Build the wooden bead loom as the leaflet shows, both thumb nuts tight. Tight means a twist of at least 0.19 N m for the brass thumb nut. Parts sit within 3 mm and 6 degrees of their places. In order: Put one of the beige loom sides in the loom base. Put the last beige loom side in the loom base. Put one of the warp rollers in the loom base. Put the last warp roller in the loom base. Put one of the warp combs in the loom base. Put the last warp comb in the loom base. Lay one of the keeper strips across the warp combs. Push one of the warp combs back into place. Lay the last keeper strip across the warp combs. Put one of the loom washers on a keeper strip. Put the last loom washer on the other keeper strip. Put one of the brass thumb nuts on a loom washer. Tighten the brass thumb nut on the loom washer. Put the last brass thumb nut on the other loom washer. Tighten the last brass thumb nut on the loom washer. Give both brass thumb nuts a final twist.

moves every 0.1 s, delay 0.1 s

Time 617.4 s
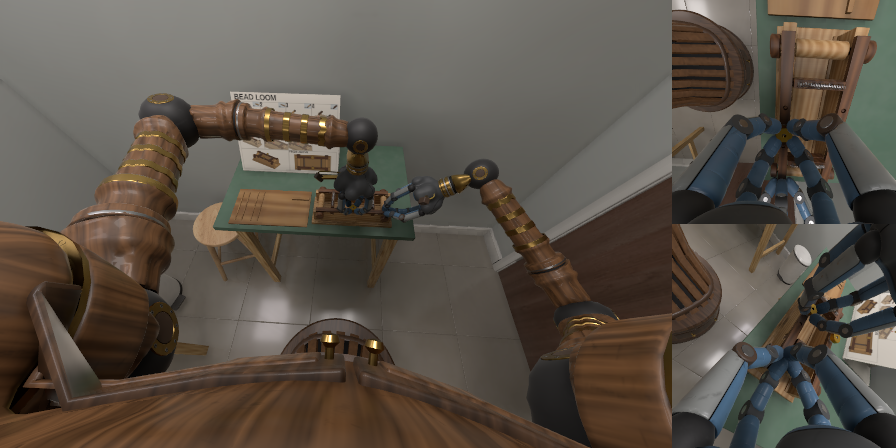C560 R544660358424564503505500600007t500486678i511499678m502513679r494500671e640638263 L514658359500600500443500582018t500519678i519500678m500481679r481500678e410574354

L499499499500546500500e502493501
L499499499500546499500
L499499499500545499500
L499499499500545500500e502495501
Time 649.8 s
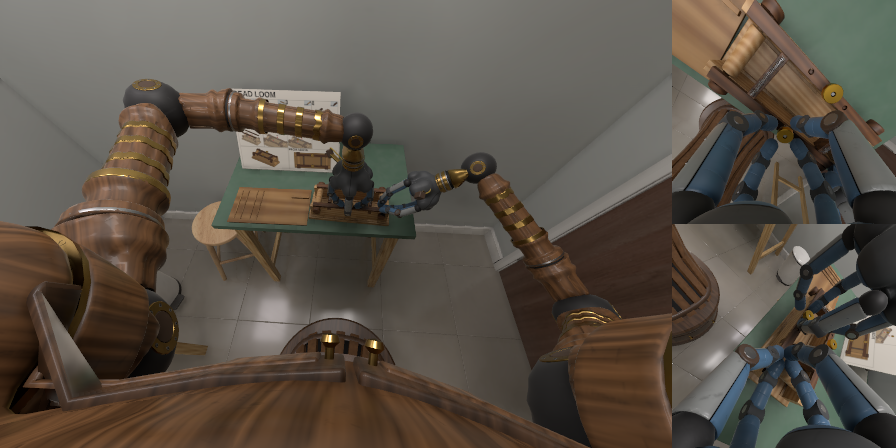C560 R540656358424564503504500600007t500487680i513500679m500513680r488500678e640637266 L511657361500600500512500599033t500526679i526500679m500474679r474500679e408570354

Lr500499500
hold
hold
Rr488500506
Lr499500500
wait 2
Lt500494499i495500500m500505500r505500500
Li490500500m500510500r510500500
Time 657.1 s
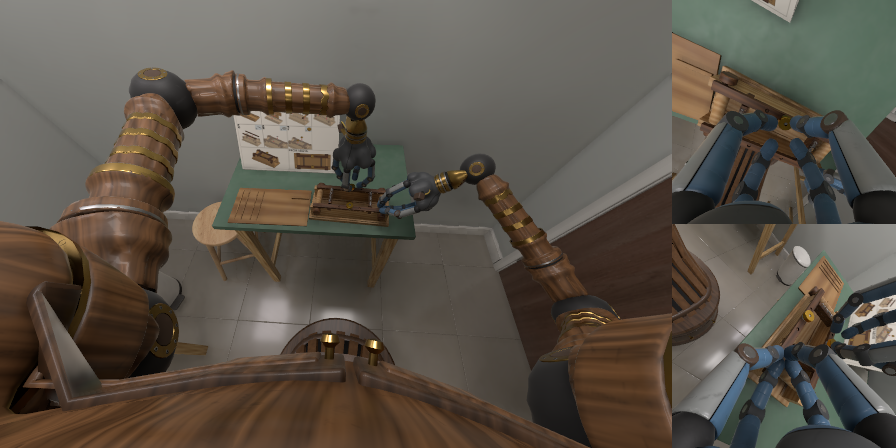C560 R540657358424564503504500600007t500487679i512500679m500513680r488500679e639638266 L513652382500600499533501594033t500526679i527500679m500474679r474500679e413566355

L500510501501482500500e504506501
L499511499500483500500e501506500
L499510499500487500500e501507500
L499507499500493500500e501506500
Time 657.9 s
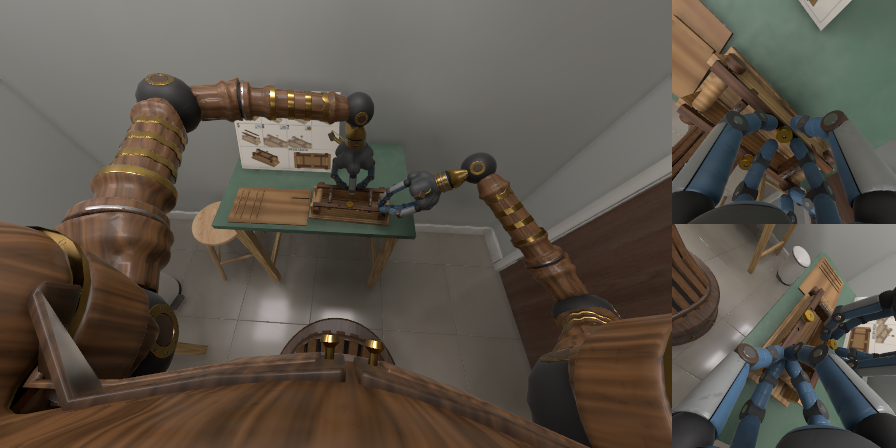C560 R540656358424564503505500600007t500487679i512500679m500513680r488500679e640637266 L513657383500600499507501600033t500526679i526500679m500474679r474500679e414568355

hold
Lt500495500i496500500m500504500r505500500
R499502499 Lt500494500i490500500m500510500
Lt500494500i495500500m500510500r505500500
Lt500494500i494500500m500505500r505500500
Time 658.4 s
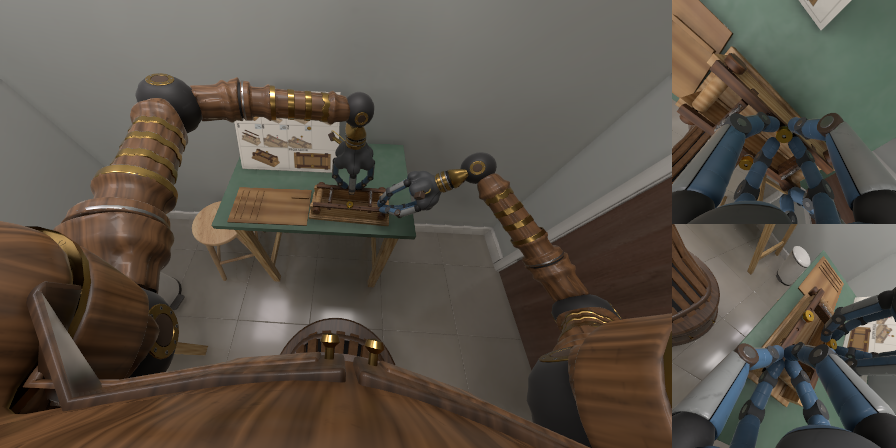C560 R540656358424564503505500600007t500487679i512500679m500513680r488500679e640637266 L513657383500600499507501600022t500521680i521500679m500479680r478500679e414568355

Lt500497498i496500498m500504498r504500498
Lt500490494i485500492m500514491r514500492
Lt500484490i477500486m500523485r522500486
Rr491501505 Lt500482489i475500484m500526483r525500484
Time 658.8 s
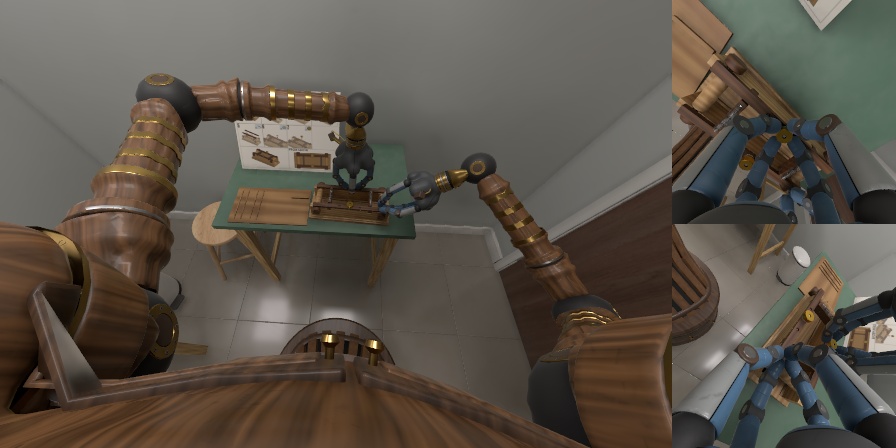C560 R540656358424564503505500600007t500487679i512500679m500513680r488500679e640637266 L513657383500600499507501600019t500520679i519500679m500481679r480500678e414568355

L500499499500503499500
L499499499500509499500
L499499499500513500500
L499499499501515500500
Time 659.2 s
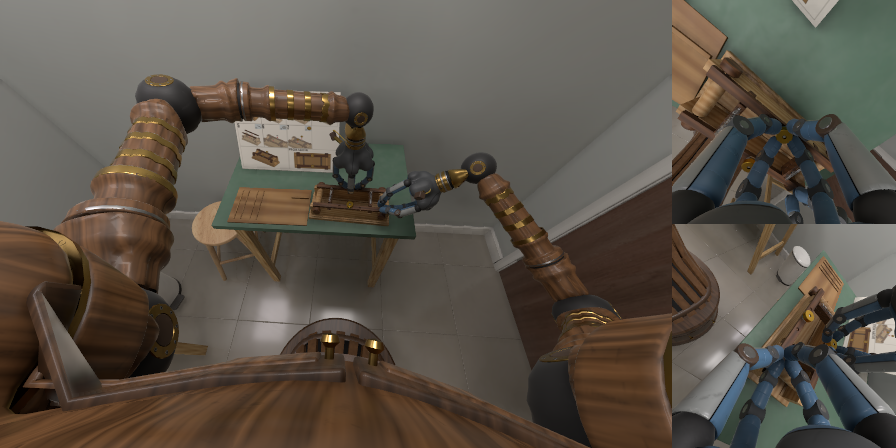C560 R540656358424564503505500600007t500487679i512500679m500513680r488500679e640637266 L513658383500600499518501598018t500519678i518499678m499481678r480501678e414568355

L499499499501516500500
L499499499500516500500m503525485r524497485e501500500
L500499499500515500500i476504485m505525485r524495485
Rr491501503 L500499499500515499500
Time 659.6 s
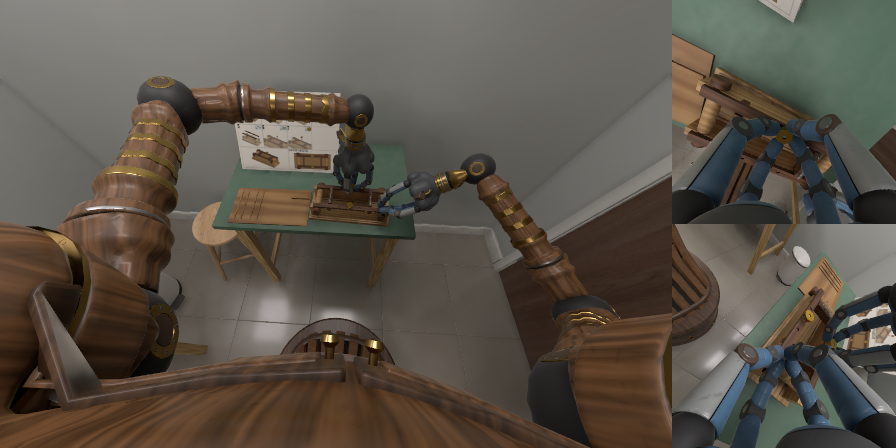C560 R540658358424564503504500600007t500487679i512500679m500513680r488500680e639638266 L513659383500600500541500591018t500519678i518496678m496481678r481504678e414570355

R498503499 L499499499500514499500i477507485m507525484r524493485
L499499499500499500500i477509486m509525485r524492486
Li477510486m510525485r524490486
hold
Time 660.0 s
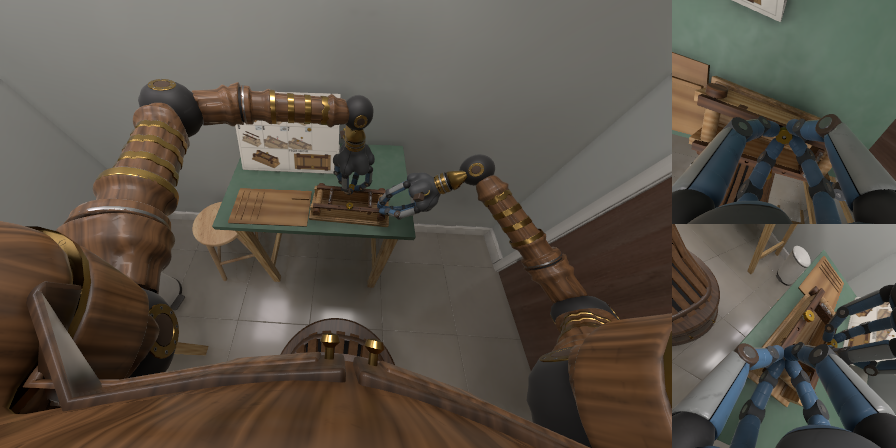C560 R540658358424564503505500600007t500487679i513500679m500513680r489500678e639638266 L513659383500600500545500589018t500519678i518496678m496481678r481504678e414570355

Li476511485m510525484r524490485
hold
L499499499500501500500i476512485m511525484r524489485
Rr489501505 L499499499500504500500
L499499499500508500500t499483490i476513485m511525484r524488485
R498501500 L499499499500511500500
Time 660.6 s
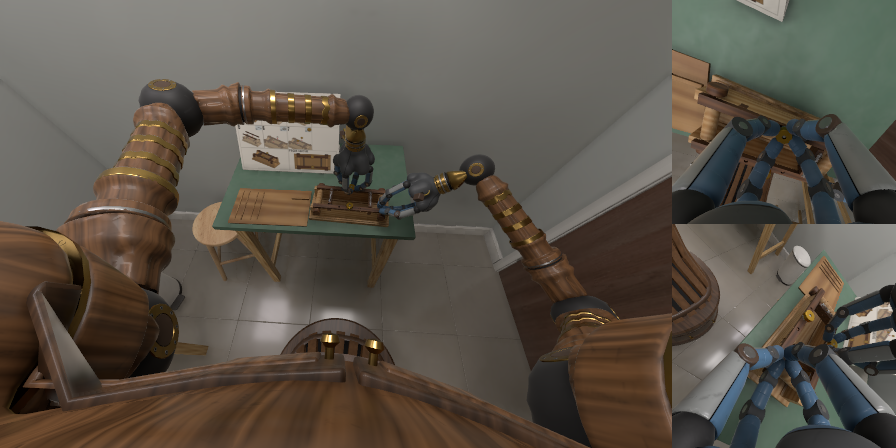C560 R540658358424565503505500600007t500487679i513500679m500513680r489500678e639638266 L513659383500600500548500588018t500519678i518496678m496481678r481504678e414570355

L499499500500512500500t499483490i476514485m512525484r523487485e500498500
L499499500500511499500
L499499500500511499500t499483490i476517484m513525484r523485485
L498499500500509500500
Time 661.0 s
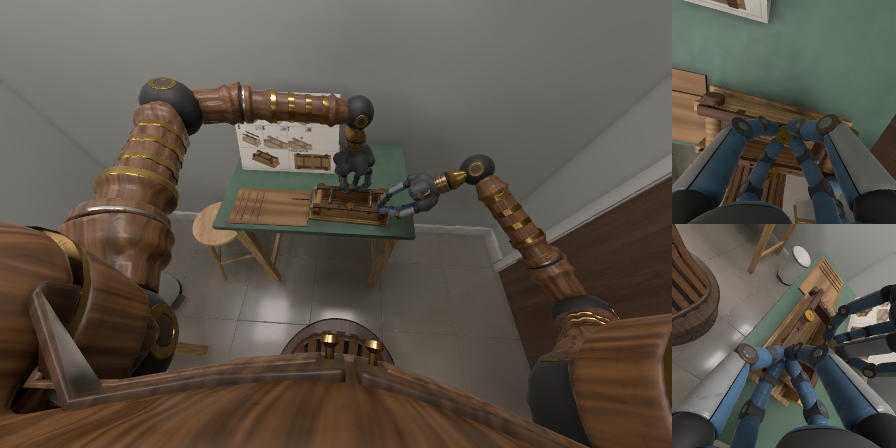C560 R540657359424564503504500600007t500487679i512500679m500513680r488500679e639638266 L513659383500600500561500579018t500519678i519496678m496482678r481500678e414570355

Lt499481489m513522486r520498488
Lt499480489i477510486m501519489r511511495
L501500497t500478487i482496489m490510495r498517503
Rt500500499i501500500m500500499r488502505 Lt500482489m493502500r497514504
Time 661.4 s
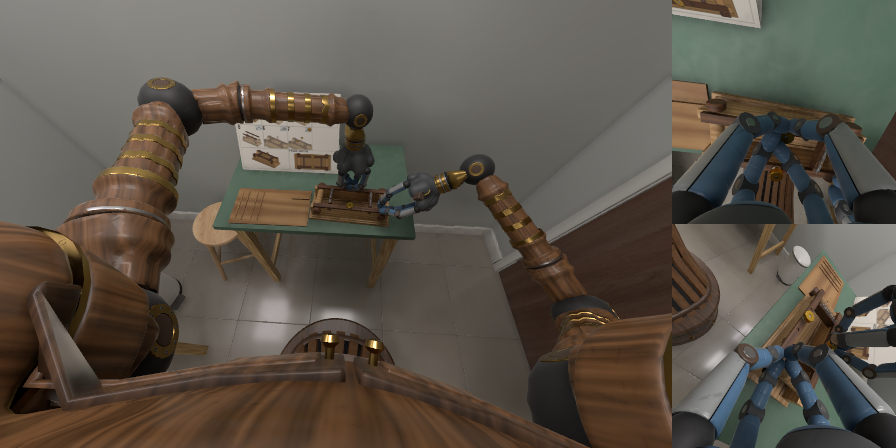C560 R540657358424565503505500600007t500487679i512500679m500513680r488500679e639638266 L513659383500600500565500576004t500520679i512513674m514496669r497484668e414569355

R498496499t500494499i506500500m500506499r482502504 Lt500491495i493496496m496501500r499504501
R499487499t500487501i512500500m500511499r474502503 L501500497t500501500i500501500m501500500r500500499
R501474499501500496500t500485500i516500500m500516500r469502501 Li501501500m500499500r499500500
R503460497501501491500t500484500i518500501m500518501r470500499e517468522 L500499497t500502500i501500500m500498500r498500500
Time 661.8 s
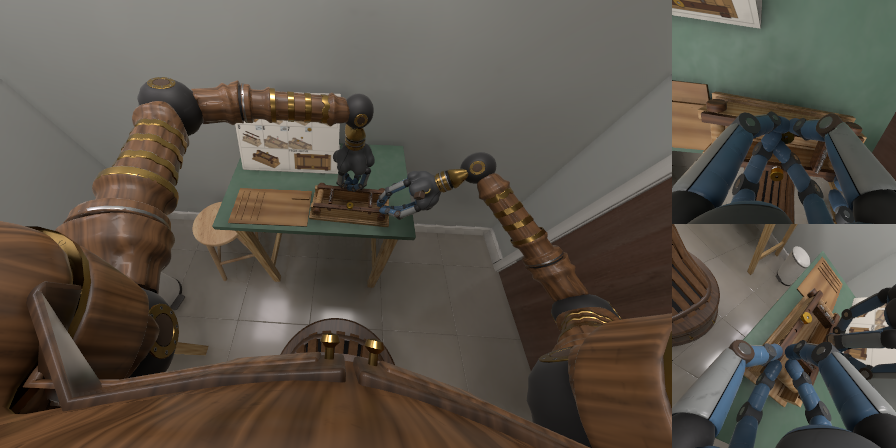C560 R540655358424565503505500600018t500480679i518500678m500518678r476501681e640637266 L513658383500600500566501575005t500521679i513512675m514496670r496484668e414569355

R510452493502501485500t500484500i519500501m500518501r487499498e524452525 Lt500502499i502500499m499497500r497500500
R519451489503501480500t500483500i519500500m500518500r495498498e527440525 L500498498t500503499i503499499m499495500r496500500
R528458484504502476500t500483500i518500500m500518500r495499499e527436519 Lt500508500i513495502m496480506r483507507
R535469481504502474500t500486500i515500500m500515500r493500500e524439512 L499498499t500513500i521489503m488468508r475510509
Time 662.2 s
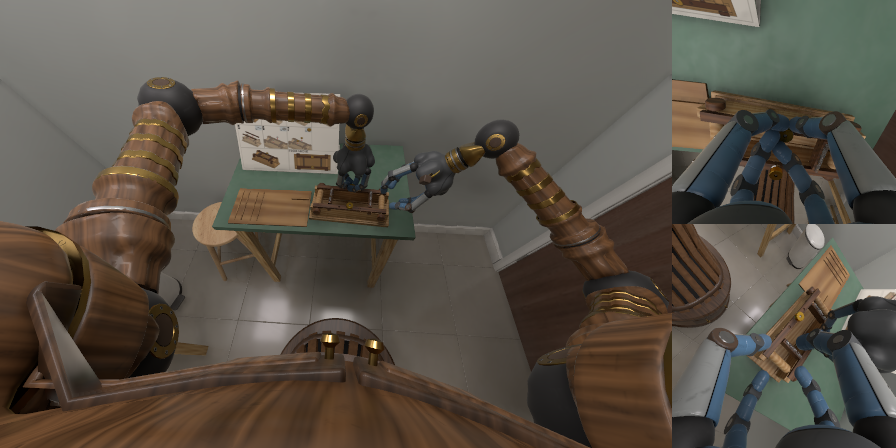C560 R547634355444582508506495600066t500456679i543500679m500542679r452500679e653610277 L513658383500600499566501575014t500525678i517513674m515491669r492484668e414569355

R540479479504502474500m500510500r494500500e520445504 L499493499t500516501i522490504m488467508r470511509
R543488478503502475500e518449497 L499487499t500517500i521494502m491475504r473508505
R543496478503502476500 L497475499502500499500t500517500i519497501m496481502r476505502
R541503479502502479500 L494462498503500499500t500512500i514498501m498488501r483503501e492478498
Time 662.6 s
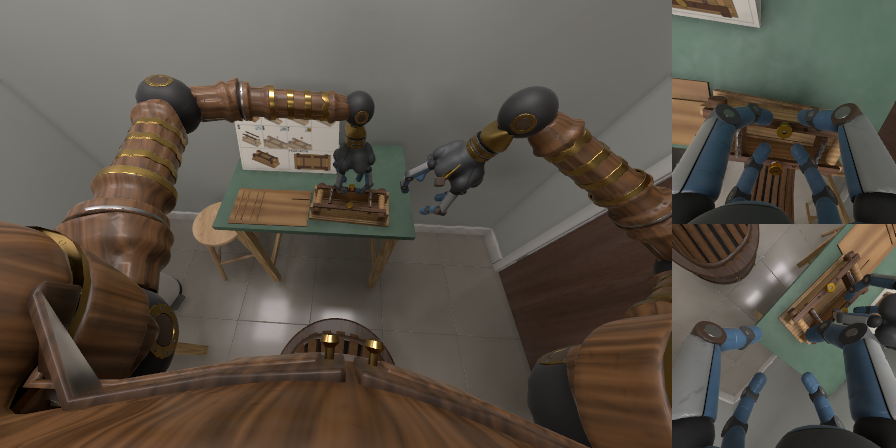C560 R567627347479596516506485599090t500445679i554500679m500554679r445500679e662588275 L513654382500600500566500575070t500545679i543502679m502455678r459497678e413566355

R534508482501501484500 L484453496505499499500i508499500e481471494
R525513487501501488500 L473452495507499499500e470469489
R514514492501501492500 L461459493508499499500i502500500e458474483
R505510496500500495500 L451468491508499498500m500499500r499501500e450479477
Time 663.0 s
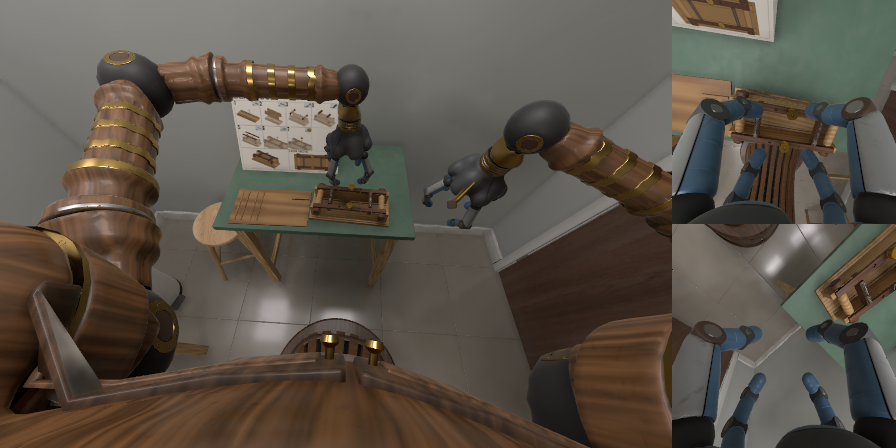C560 R581631341501598519505481598090t500445679i555500679m500555679r445500679e665584269 L504634381502600510565491576088t500554679i554500679m500446679r446499679e399553350

R501506498 L445481490508500498500e444485471
L442490490508499498500
L445497490507499499500
R499499499 L449503490506499499500e454503466
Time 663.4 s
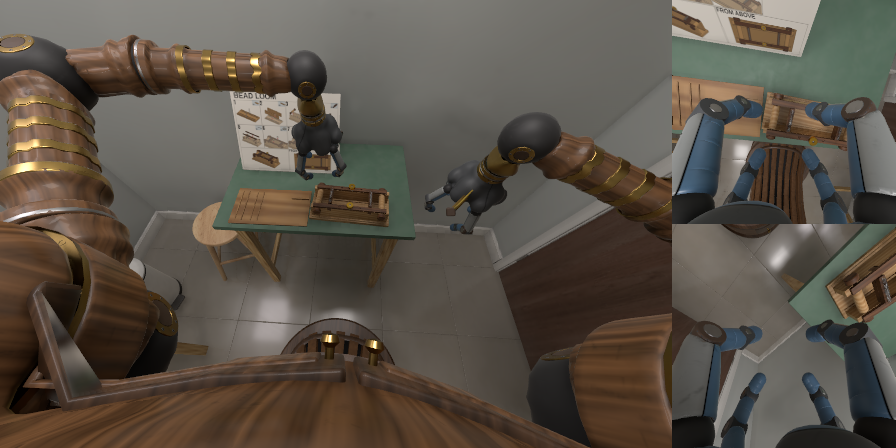C560 R583634340503598519504481598090t500445679i555500679m500555679r445500679e665584269 L481627378505597523563479574089t500554679i555500679m500446679r445500679e374548335

L459509492505500499500e465506471
L470513494503500500500e475508479
L482513496e487508489
L492511498501500500500e495507496
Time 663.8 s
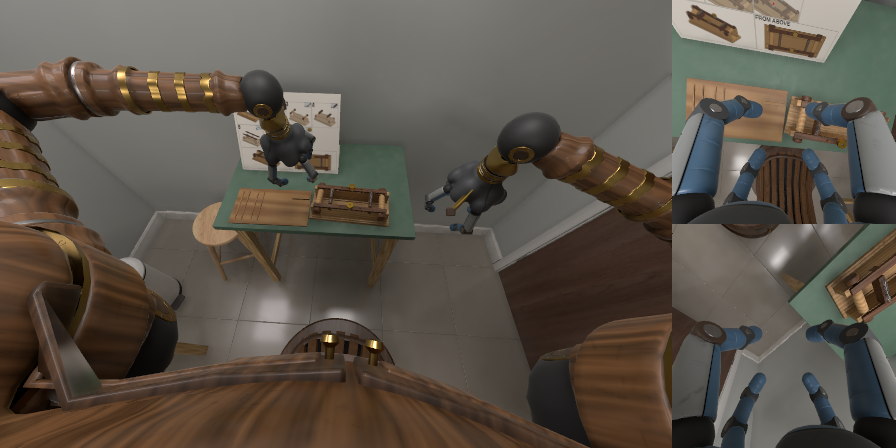C560 R583634340504598519504481598090t500445679i555500679m500555679r445500679e665584270 L465631375506595529563474573089t500554679i555500679m500446679r445500679e362551324

L497506499
hold
hold
hold
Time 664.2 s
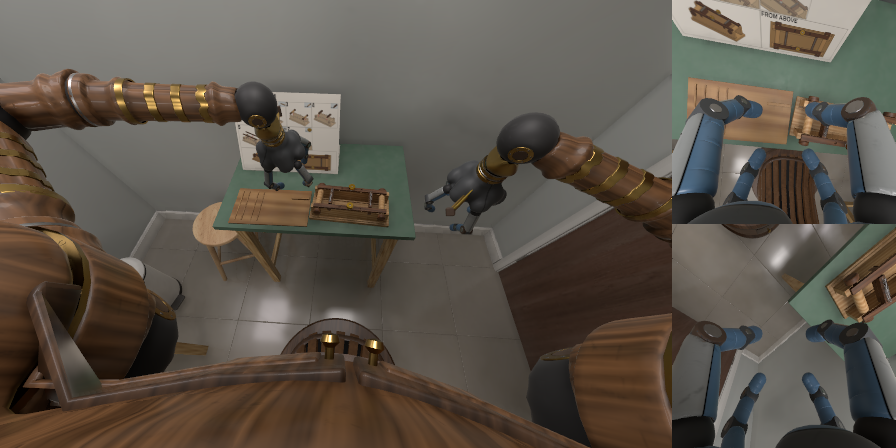C560 R583634340504598519504481598090t500445679i555500679m500555679r445500679e665584270 L464634375506595530563473573089t500554679i555500679m500446679r445500679e361552323

L500500499
hold
hold
L500499499
hold
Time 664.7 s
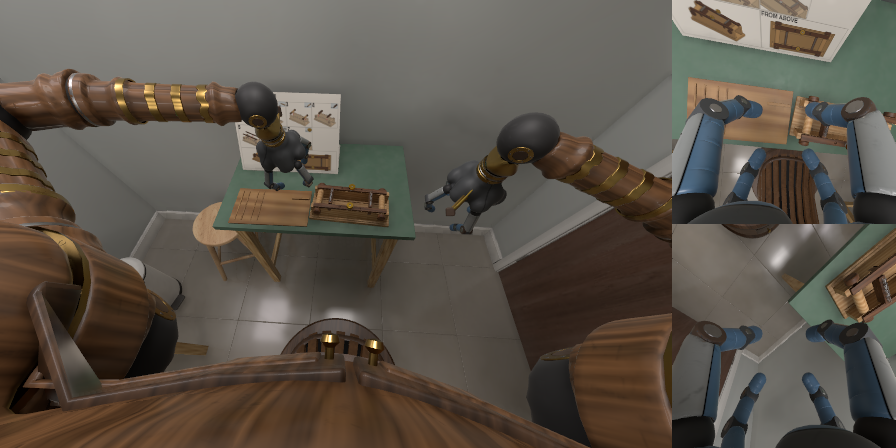C560 R583634340504598519504481598090t500445679i555500679m500555679r445500679e665584270 L464634375506595530563473573089t500554679i555500679m500446679r445500679e361552324

hold
hold
hold
hold
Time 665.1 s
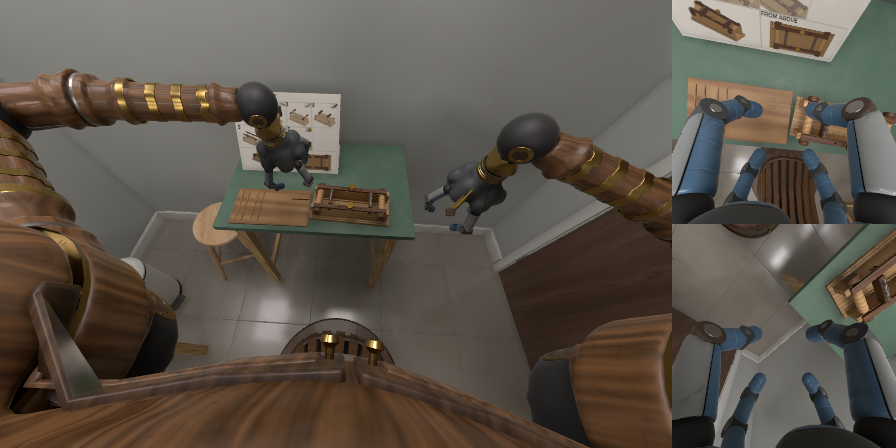C560 R583634340504598519504481598090t500445679i555500679m500555679r445500679e665584270 L464634375506595530563473573089t500554679i555500679m500446679r445500679e361552324

hold
hold
hold
hold
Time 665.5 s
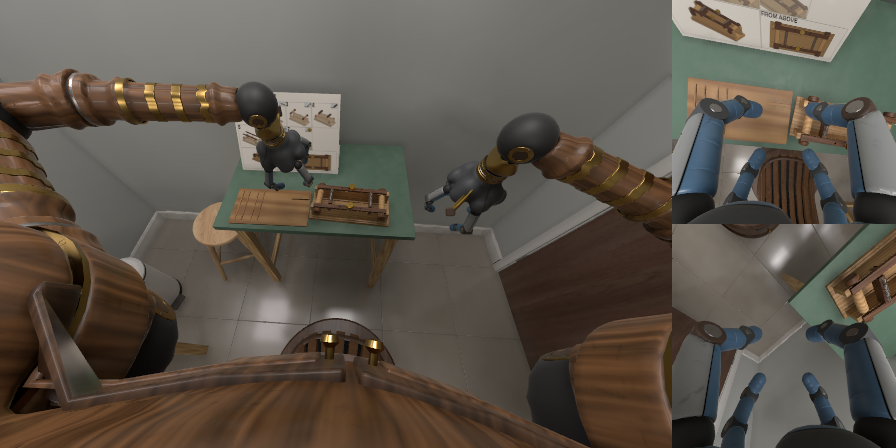C560 R583634340504598519504481598090t500445679i555500679m500555679r445500679e665584270 L464634375506595530563473573089t500554679i555500679m500446679r445500679e361552324

done
